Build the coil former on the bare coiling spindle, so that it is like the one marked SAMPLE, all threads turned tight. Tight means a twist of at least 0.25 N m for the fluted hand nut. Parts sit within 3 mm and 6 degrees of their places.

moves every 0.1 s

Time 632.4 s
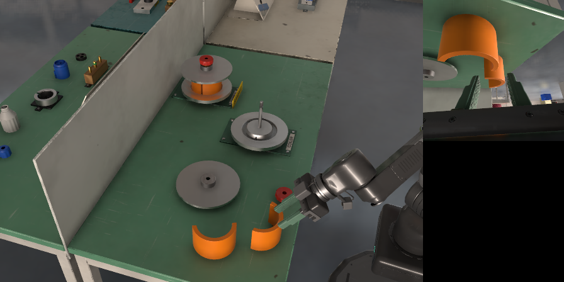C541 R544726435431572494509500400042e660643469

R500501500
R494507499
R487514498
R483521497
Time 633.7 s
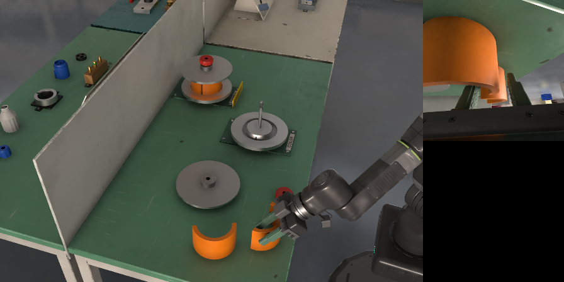C541 R532741433430571494508500400042e643646461

R501499500500500500460
R500499500500500500460
R500500501500500500460
hold
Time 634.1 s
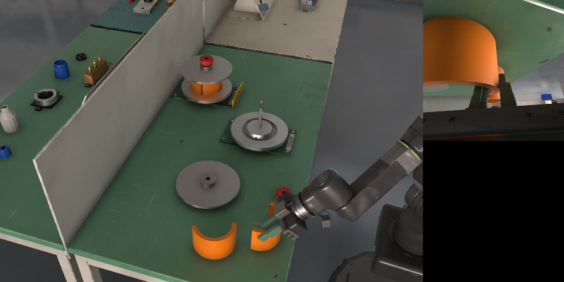C541 R532741433430571494508500400015e643646461

R501500501
hold
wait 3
R500487501
R501473501
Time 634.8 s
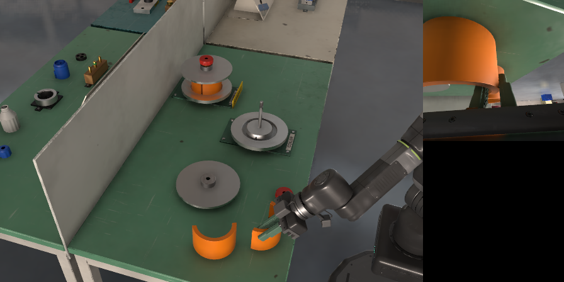C541 R532740433430571494508500400015e644646462

R502460504
R503456510500499500500
R506458523500498500500
R509464536500498500500
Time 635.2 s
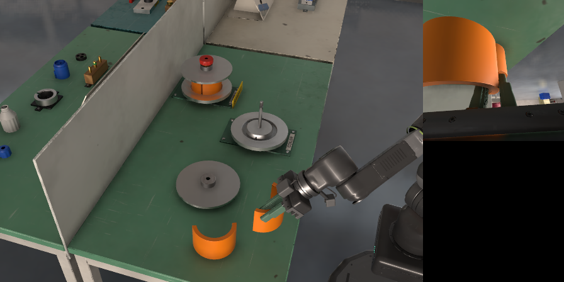C541 R534723438430571493510500401015e654644467

R511471544500497500500
R512477548501497500500
R512481550501497500500
R512485551501497500500
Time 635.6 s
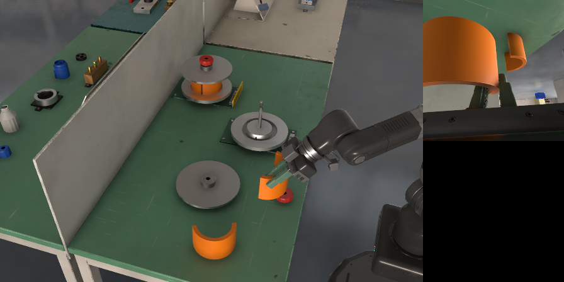C541 R537713455431571490514500401015e666643473

R511488552501497500500
R510490552501497500500
R510493553501497500500
R510494553501497500500
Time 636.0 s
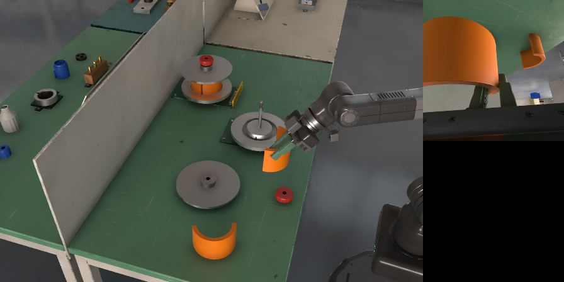C541 R542708479431571486519500402015e671643473

R509496553500497500500
R508498553500496499500
R506500554501496499500
R505502554501497500500
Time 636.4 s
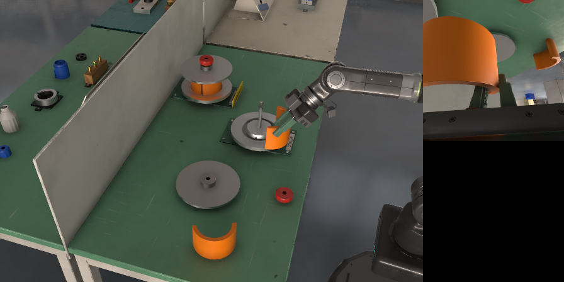C541 R545707502432571482525499403015e667643473

R503505553501497500500
R502508552501497500500
R500513551501497500500
R498518548500498500500
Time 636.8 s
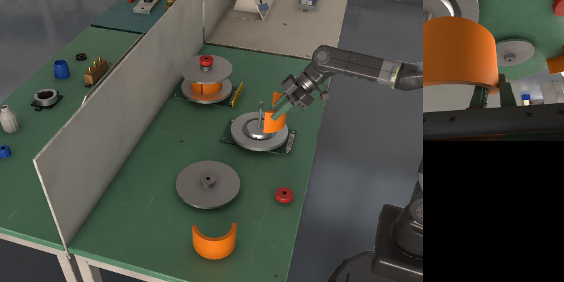C541 R546711525433571479530500404015e655643479

R496527541500498500500
R495533531500498500500
R497530517
R500523505501499500500
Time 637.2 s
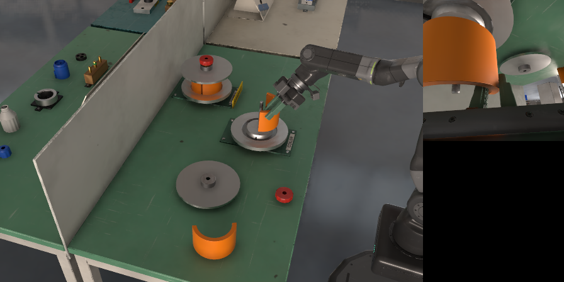C541 R543723538433571477532499405015e644646490

R502513499
R501504499
hold
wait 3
R501498499
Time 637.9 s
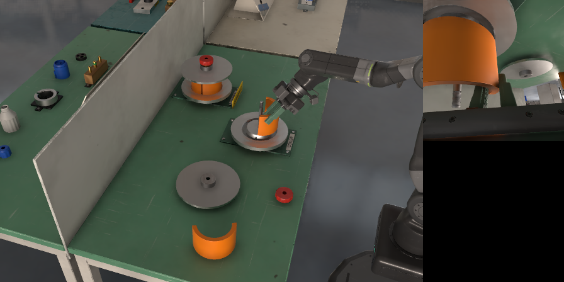C541 R544727538433571477533500406015e643647491

hold
R501498499
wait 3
R500505500501501500500
R498510500501502500500
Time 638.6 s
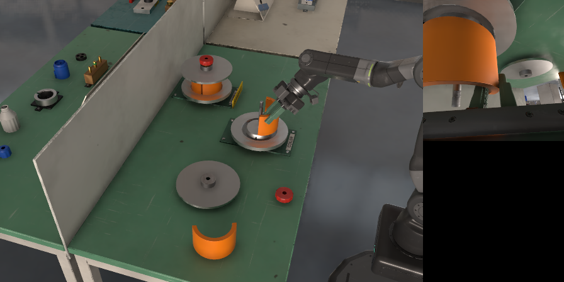C541 R544728538433571477532500405015e643647491

R498512500
R500509500
R501508500
R501507499
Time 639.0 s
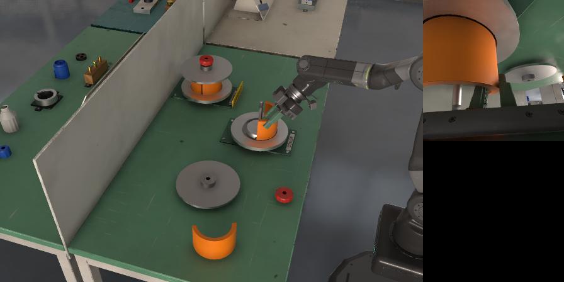C541 R543732539433571478531500405015e641647492

R501505499
hold
hold
R500501500499500499517
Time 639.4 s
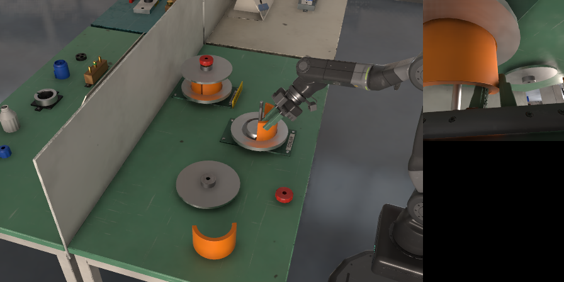C541 R543733538433571478531501405015e641647492

hold
R501501499500500500500
R501500499
hold
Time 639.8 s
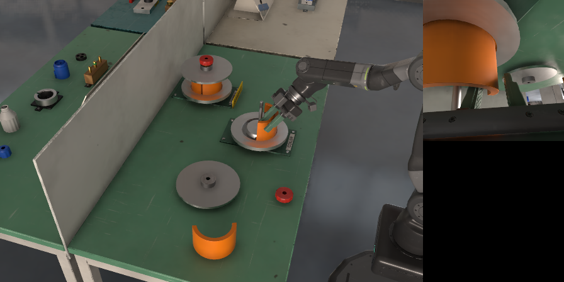C541 R543734538433571478531500405032e640648492

hold
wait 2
R505487501
R509473501
R512461496500498500500
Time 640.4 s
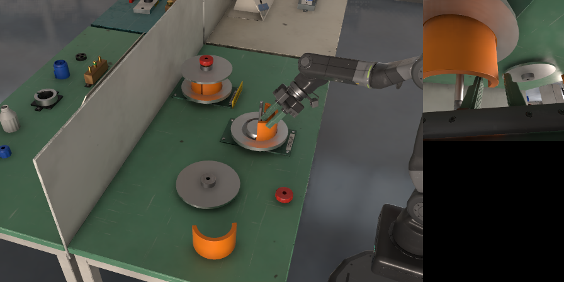C541 R545728539433571478531500405032e643647491

R510458487500497500500
R504461472500495500500
R497468458500494501500
R492478450500493501500
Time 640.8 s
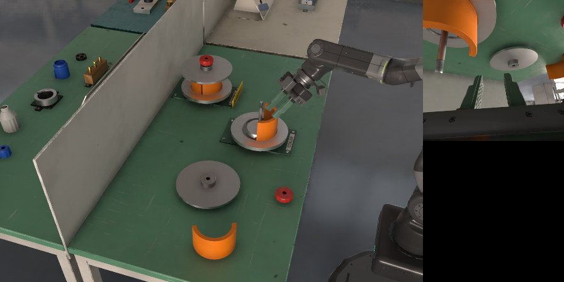C541 R547714531434571475536500407032e651644483

R489485446500493500500
R487491445499493500500
R486494445499492500500
R485498446500492501500
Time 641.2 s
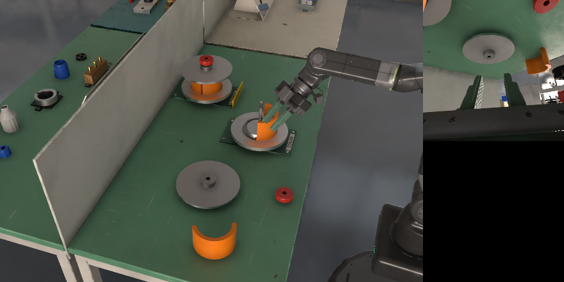C541 R541708505438571467547500412032e656643477

R485500446500492501510
R485502446499492501500
R484503446499492500500
R483505446500492500500
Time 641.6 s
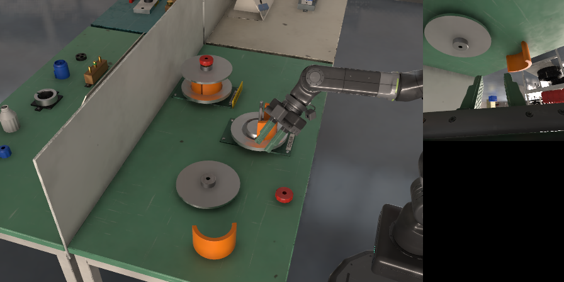C541 R536709485441570461556500417032e654643475

R483506447500492501500
R483508448499492501500
R483510448499493500500
R482512449499493500500
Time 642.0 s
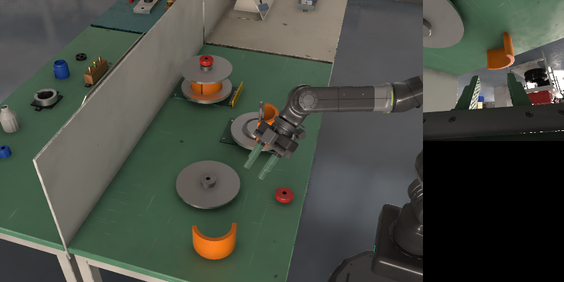C541 R528712462445570454565500424042e648644473

R481514450499493501500
R481518454499494501500
R482522459500495501500
R485522472500496500500
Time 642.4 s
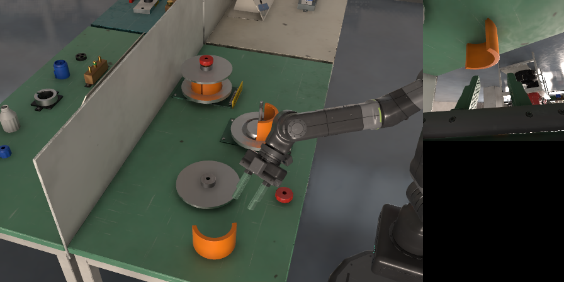C541 R520719441450570449571500430042e637647469

R490520484
R496511494
R500503498
hold
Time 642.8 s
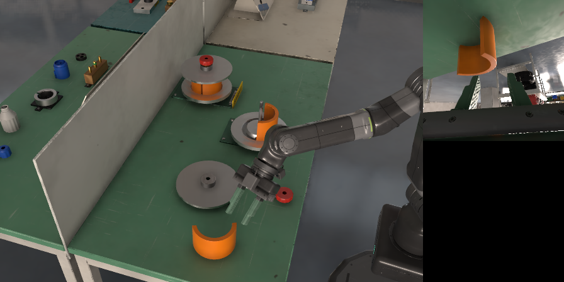C541 R516726435451570447573500432042e632648467

R501499501
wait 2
R501499502
hold
R502499502500499501500
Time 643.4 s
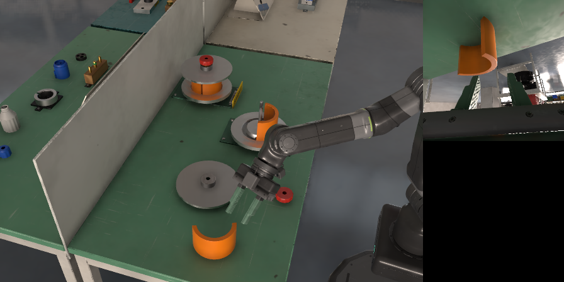C541 R516726435451570447573500432042e632648467

hold
R501499500500500500500
hold
R498506497
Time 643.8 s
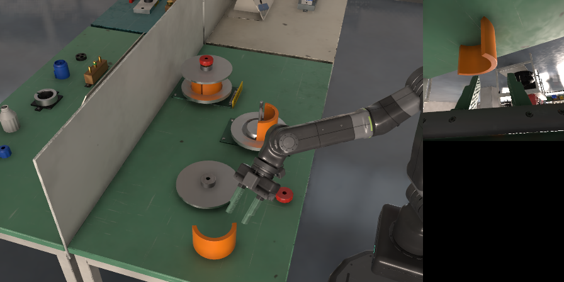C541 R516726435451570447574500432042e632648467

R493517492
R489525488
R488526488
R490523489
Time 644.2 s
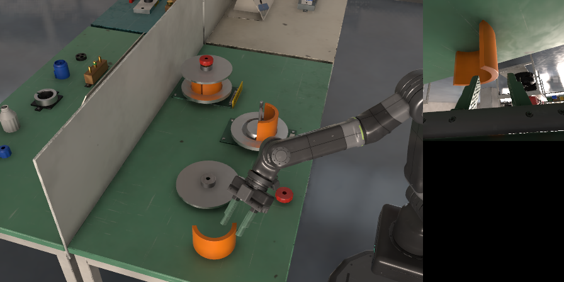C541 R513734432451570447574500432042e625651465

R492519490
R495512494
R498505498
hold
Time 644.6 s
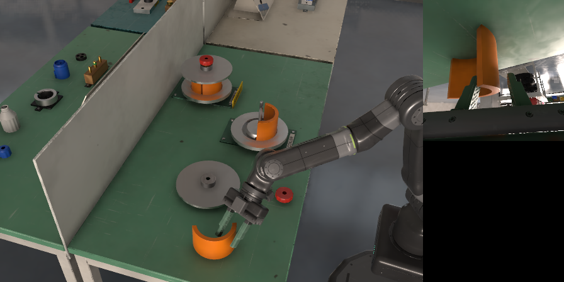C541 R509741428451570447574500432042e620654463

hold
R502498501500500500460
R501499501500500500460
R501499500500500500460
R501499500
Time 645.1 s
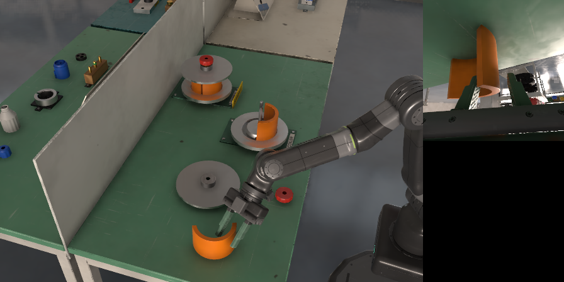C541 R510741428451570447574500432042e620654463

hold
R501499501500500500474
hold
hold
hold
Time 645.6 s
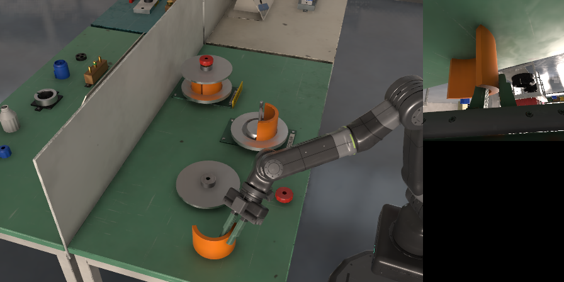C541 R510741428452570447574500432015e620654463

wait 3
R501485500
R501469502500501500500
R501456508500506501500
R500453517500511501500
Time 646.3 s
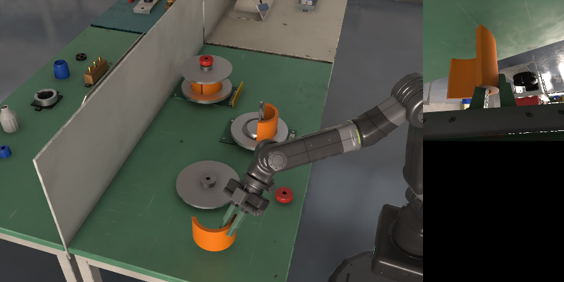C541 R509731429450570449571500430015e625651464

R499455534500518501500
R498462551500523500500
R497470562500526501500
R496477567500527501500
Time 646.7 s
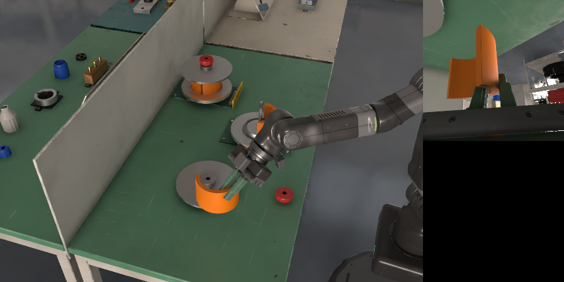C541 R508715448437570467546500411015e635647468

R496484569500528500500
R497488570500530500500
R497490571500531501500
R498492572500531501500
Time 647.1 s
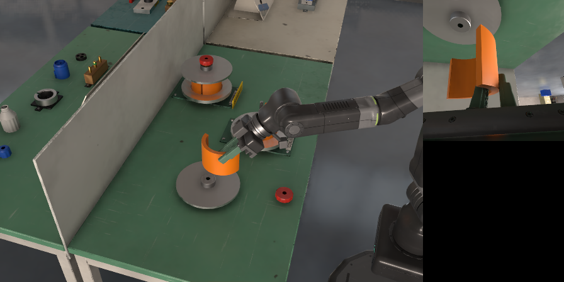C541 R506709478429570496505499400015e638647471

R500494572501531500500
R503496572501531500500
R507498571500531500500
R511500571500531500500
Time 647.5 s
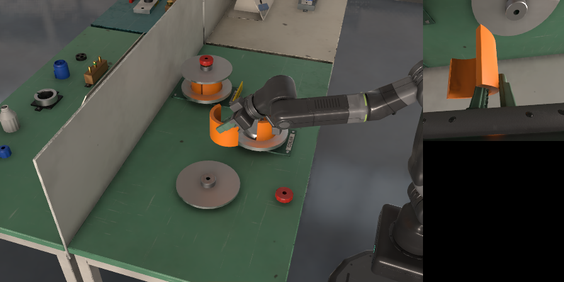C541 R506707508434570527461499408015e633648474

R516503570501530500500
R522507567501529500500
R530512562501528500500
R536519556501527500500
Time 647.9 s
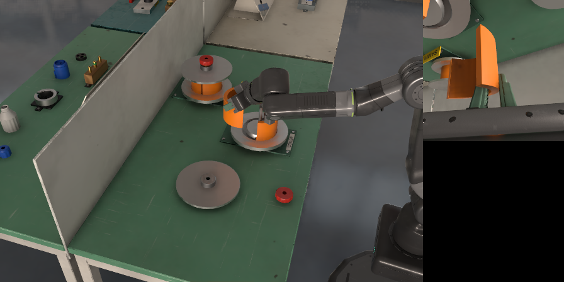C541 R513709533449570550430499429015e629649479

R537528544500524500500
R533535531500520500500
R521535516501514499500
R509528505500507499500
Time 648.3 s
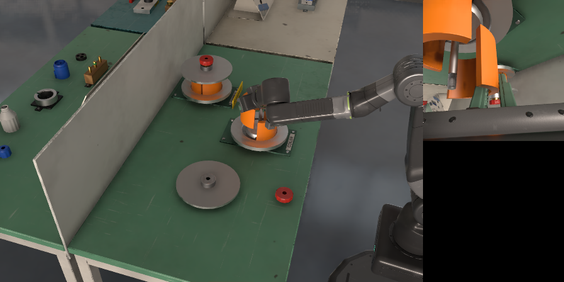C541 R527723550468570564410500456015e626651482

R503515500500503500500
hold
hold
hold
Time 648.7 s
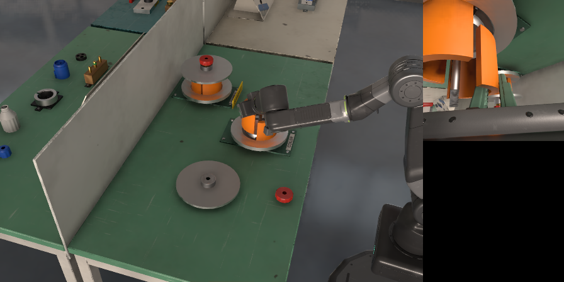C541 R527727550470570565409499459015e624652483

hold
hold
R501499499
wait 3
R502505499
R503510498501499500500
R502511498
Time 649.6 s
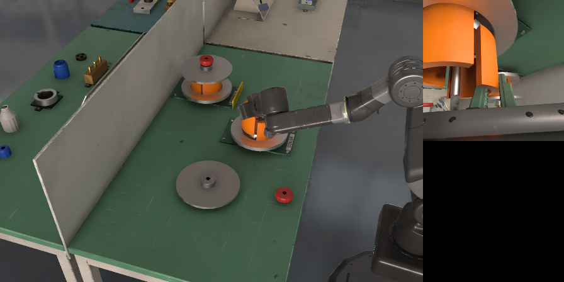C541 R528729550470570565409500458015e624652483

R502509499
R502509499
R502508499
R501504500
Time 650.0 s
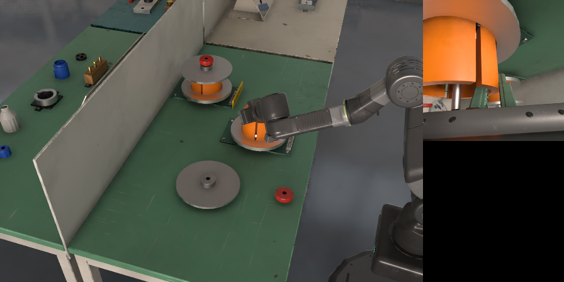C541 R528733549470569565409500458015e623652483

hold
R501500500500500500500
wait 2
R501501500500500500517
hold
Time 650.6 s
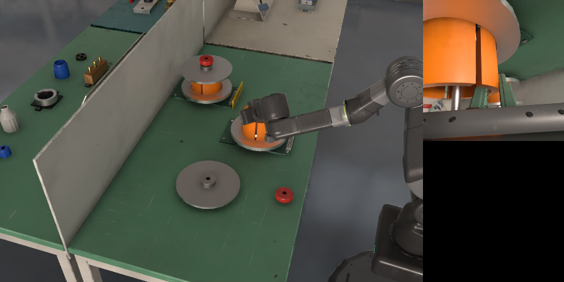C541 R528733549469570565409500458015e623652483

hold
hold
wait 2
R503487496
R504474491500499500500
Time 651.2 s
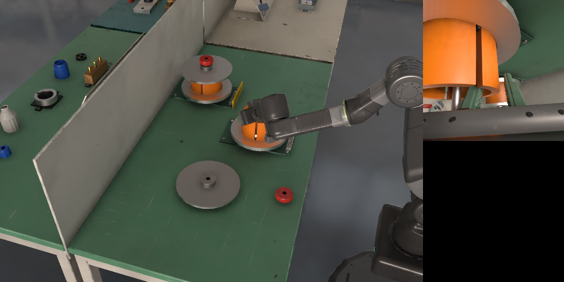C541 R528733549470570565409500458032e623652483

R504465483500496500500
R502465476500492500500
R497470466500488500500
R493478457500484500500
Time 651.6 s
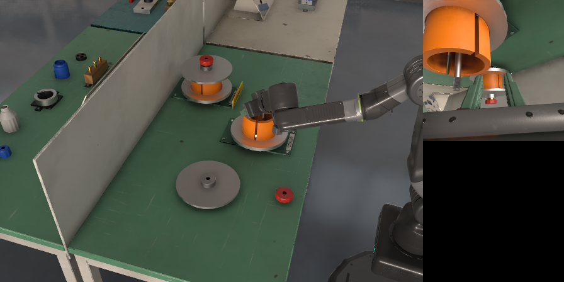C541 R529719539463570561415500448032e633648478

R490487452500482500500
R488493452500482500540
R487500453500482500500
R487504455500482500500
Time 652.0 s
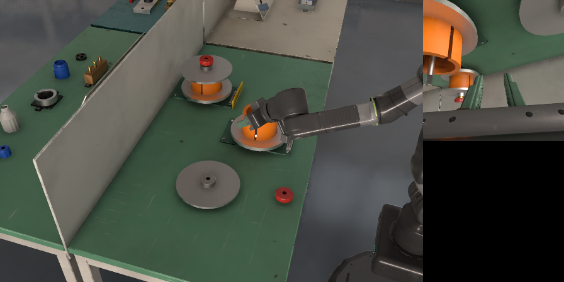C541 R524715519448569550431500427032e640646474

R486509455500482500500
R484512456499482500500
R483517457499482500500
R481522459500482500500
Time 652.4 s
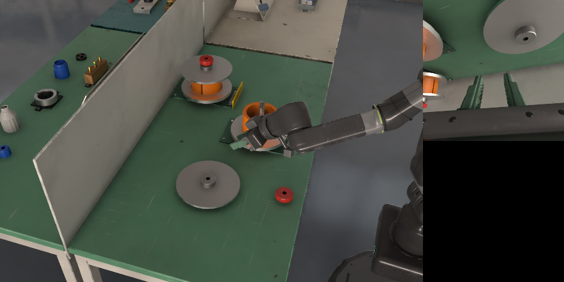C541 R517720500437570534452500412035e639646472

R478527466500483501500
R476530474499485501500
R480527487499489500500
R485520497500494500500
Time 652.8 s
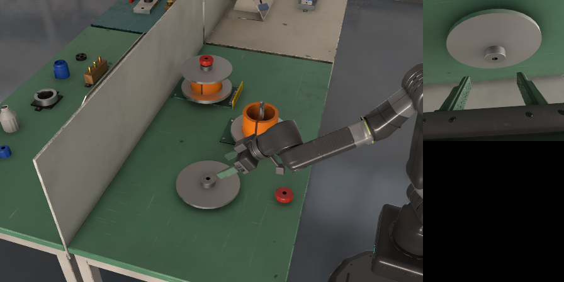C541 R508732488431570520472500404072e629649470

R493509501
R499502501
hold
R501499501
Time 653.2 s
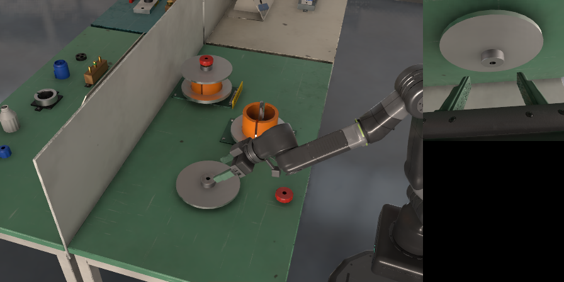C541 R506735488431569519474500403072e626650470

hold
hold
R493509502
R485520505
R481525506
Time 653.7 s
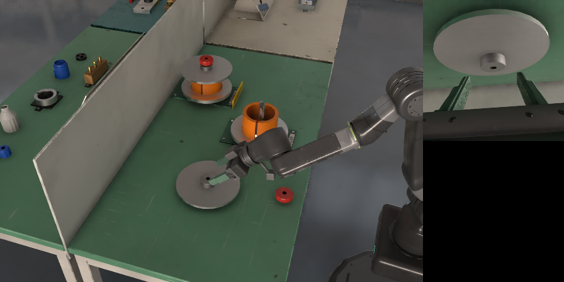C541 R501741490431570519474500403072e621652470

R483522505
R486518504
R489514504
R495508502
